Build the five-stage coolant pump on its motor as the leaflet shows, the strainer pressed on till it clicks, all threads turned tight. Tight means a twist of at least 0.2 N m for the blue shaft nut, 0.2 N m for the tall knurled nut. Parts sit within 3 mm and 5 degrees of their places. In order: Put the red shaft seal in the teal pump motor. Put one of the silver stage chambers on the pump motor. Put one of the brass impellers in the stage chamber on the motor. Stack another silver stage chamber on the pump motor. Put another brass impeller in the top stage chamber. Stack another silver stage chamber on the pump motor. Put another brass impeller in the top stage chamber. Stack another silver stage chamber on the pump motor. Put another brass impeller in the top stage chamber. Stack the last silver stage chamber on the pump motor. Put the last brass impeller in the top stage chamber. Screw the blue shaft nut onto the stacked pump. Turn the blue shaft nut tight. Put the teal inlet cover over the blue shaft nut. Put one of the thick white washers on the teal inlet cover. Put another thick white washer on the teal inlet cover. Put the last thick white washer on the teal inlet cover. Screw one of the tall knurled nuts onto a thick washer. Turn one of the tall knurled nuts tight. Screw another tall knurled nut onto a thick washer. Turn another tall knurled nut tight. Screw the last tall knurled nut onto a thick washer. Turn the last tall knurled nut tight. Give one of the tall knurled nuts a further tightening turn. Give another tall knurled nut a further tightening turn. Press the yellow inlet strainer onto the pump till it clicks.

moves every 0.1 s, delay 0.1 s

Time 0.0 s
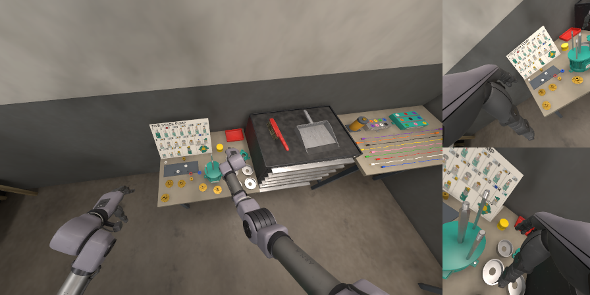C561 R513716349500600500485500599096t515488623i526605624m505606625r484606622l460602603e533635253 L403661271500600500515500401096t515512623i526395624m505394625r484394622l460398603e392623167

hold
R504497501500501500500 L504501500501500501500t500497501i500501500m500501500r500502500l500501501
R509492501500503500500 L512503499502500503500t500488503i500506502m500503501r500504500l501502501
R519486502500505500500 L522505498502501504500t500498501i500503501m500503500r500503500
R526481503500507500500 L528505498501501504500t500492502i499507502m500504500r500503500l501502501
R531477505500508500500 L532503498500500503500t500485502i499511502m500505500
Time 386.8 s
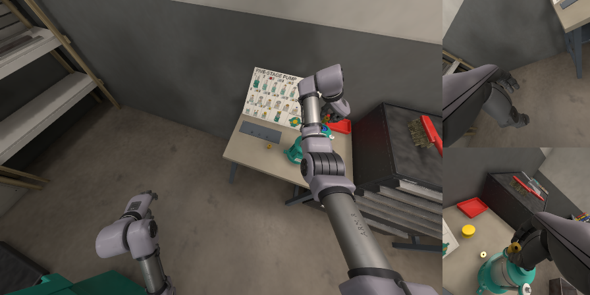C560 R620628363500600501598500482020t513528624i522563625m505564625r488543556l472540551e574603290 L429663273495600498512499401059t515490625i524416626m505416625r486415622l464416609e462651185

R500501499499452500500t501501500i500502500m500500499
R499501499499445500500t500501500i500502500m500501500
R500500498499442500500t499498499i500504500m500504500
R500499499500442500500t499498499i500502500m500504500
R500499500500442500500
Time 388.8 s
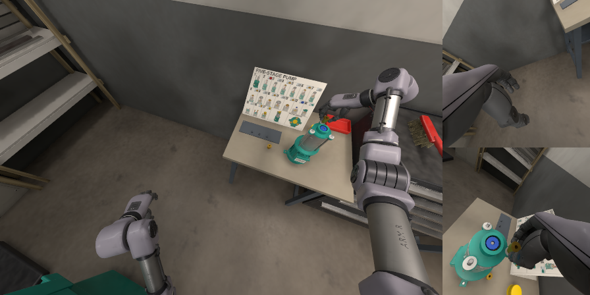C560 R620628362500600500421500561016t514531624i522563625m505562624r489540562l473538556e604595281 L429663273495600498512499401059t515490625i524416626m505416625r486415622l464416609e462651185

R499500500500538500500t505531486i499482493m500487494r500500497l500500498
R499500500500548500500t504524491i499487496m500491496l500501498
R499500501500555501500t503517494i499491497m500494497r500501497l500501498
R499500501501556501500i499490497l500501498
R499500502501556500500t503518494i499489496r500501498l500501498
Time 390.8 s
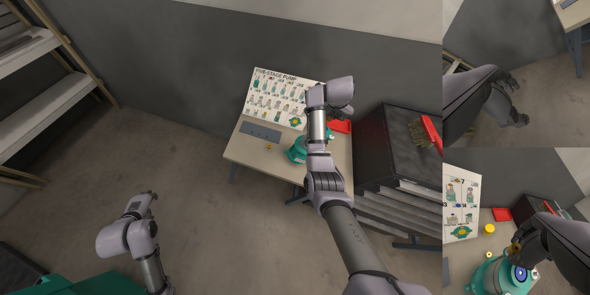C560 R620628362500600500586500551025t514526624i522566625m505565624r488543555l472540551e584618278 L429663273495600498512499401059t515490625i524416626m505416625r486415622l464416609e462651185

R500499499500443501500m500501500
R500499499500443501500t501500500m500501500r500498504l500498504
R500499499500442501500t501501501m500501501r500498506l500499504
R500499499500442502500i500501500r500498506l500499505
R500499500500442502500r500499504l500499504
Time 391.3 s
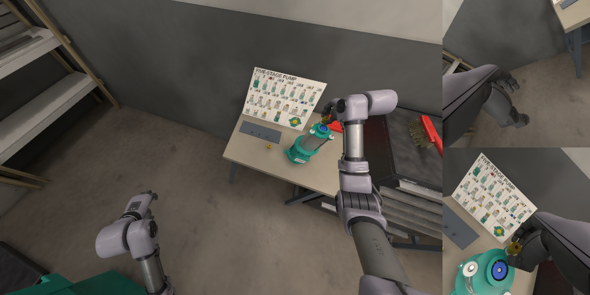C560 R619628362501600499499501600028t515525624i522568625m505568625r489541561l473539555e606615267 L429663273495600498512499401059t515490625i524416626m505416625r486415622l464416609e462651185

R501500500500442502500
R501499500500448502500t500502500i500497500m500497500r500499504l500499503
R501498500501457502500t500505500i500496500m500495500
R500499500501466501500t500505500i500495500m500495500r500500502
R500500500500469500500t500504500i500495500m500496500
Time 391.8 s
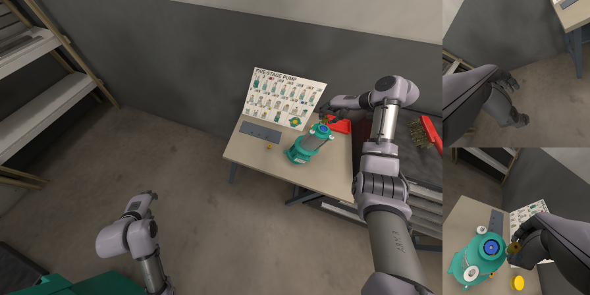C560 R620628362499600500423499564021t515529624i522566625m505564625r489540566l473537559e606598279 L429663273495600498512499401059t515490625i524416626m505416625r486415622l464416609e462651185

R500499500500477499500t500501500i500499500m500499500
R499499499500487500500t501516494i499492497m500492496r500500498l500501499
R500500499499502500500t502529489i499487495m500488494r500500497l500500497
R500500500499517499500t502525490i499488496r500500497
R500500500500526499500t504529487i499486495m500486493r500500497l500500498
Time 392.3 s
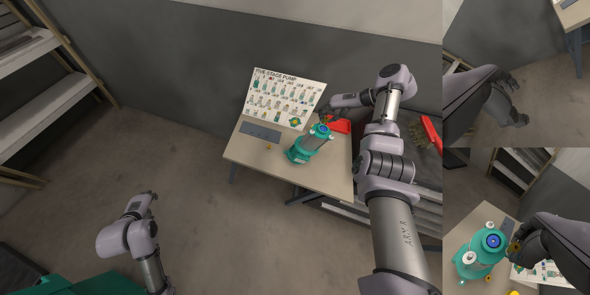C560 R620628362500600499416500555017t514531624i522563625m505562625r489540563l473537557e604593283 L429663273495600498512499401059t515490625i524416626m505416625r486415622l464416609e462651185

R500500500500529500500t504528488r500500497l500500498
R500500500500536500500t504527489m500486494r500500497l500500498
R499500500500546500500t505531487i499485495m500485493r500500497l500500498
R499500500501554500500t504526490i499487496m500488495r500501497l500501498
R499500501501556500500t504527489m500487494l500501498
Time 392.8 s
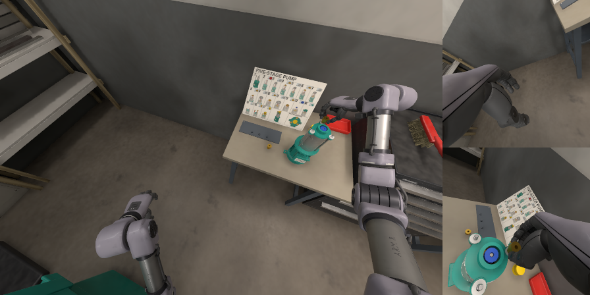C560 R620628362500600499475500597016t515531624i522563625m505562625r489540558l473538554e609612267 L429663273495600498512499401059t515490625i524416626m505416625r486415622l464416609e462651185

R499500501500557500500t504529488i499486495m500486494r500501498l500501498
R500500502500556501500t504528488r500501499l500501498
R500500502500556500500t504527489m500487494r500501499
R500500502499557499500t504526490i499488496r500502499l500501499
R500500502499556499500
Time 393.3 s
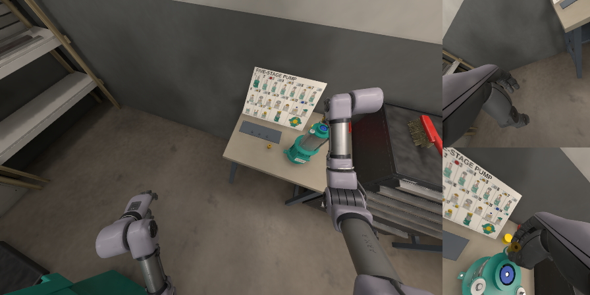C560 R620628362499600501562500578016t515531624i522563625m505562625r488542556l472539551e595620271 L429663273494600498512499401059t515490625i524416626m505416625r486415622l464416609e462651186

R501500502499557500500m500489495
R501500501499556500500
R501500501499556499500t504526490i499489496
R500500501499542499500t504525490
R500499501499521499500
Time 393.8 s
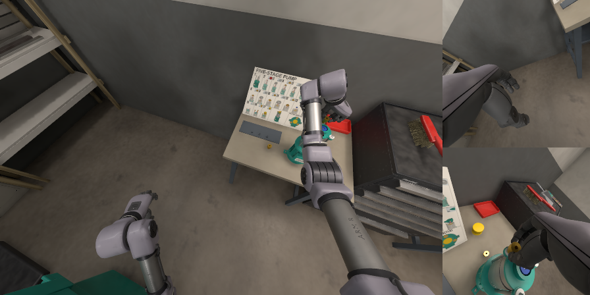C560 R620628362500600501599500484016t514530624i522562624m505562625r488543556l472540551e575604290 L429663273494600498512499401059t515490625i524416626m505416625r486415622l464416609e462651185

R501499500499505500500t505526490
Rt505527489
hold
R501500501499503500500t502513496i500495498m500494497
R501500501499507500500t500499500i500499500m500499500
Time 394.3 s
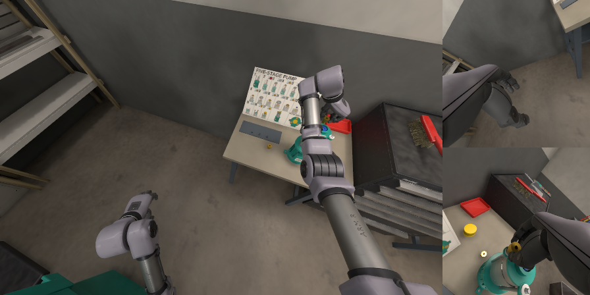C560 R620628362501600501597500478017t514530624i522563624m505562625r488543556l472540551e574601291 L429663273495600498512499401059t515490625i524416626m505416625r486415622l464416609e462651185

R501500501499495501500i500501500m500501500
R500500501499473501500t501500500
R499500500500456500500t501501500i500501500m500501500
R499500499500448500500t501500500i500502500m500501500
R500500499499443500500t500497499i500504500m500504499
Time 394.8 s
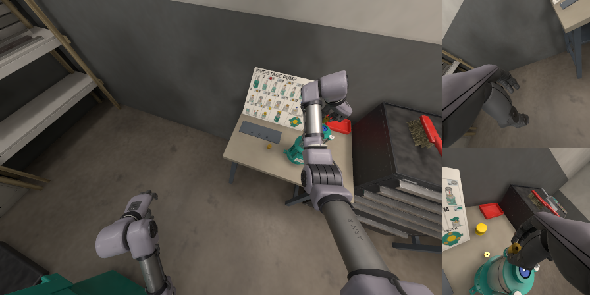C560 R620628362500600501596500528022t515527624i522564625m505564625r488543556l472540551e580614282 L428663273495600498512499401059t515490625i524416626m505416625r486415622l464416609e462651185

R500500499499442500500i500502500
R499500500500442501500m500502500
R499500499500441501500t500499501i500500501m500501501r500498503l500499503
R500499499500441501500t500500501i500501501m500501501r500499505l501498505
R500500499500442501500r500499505l500499504
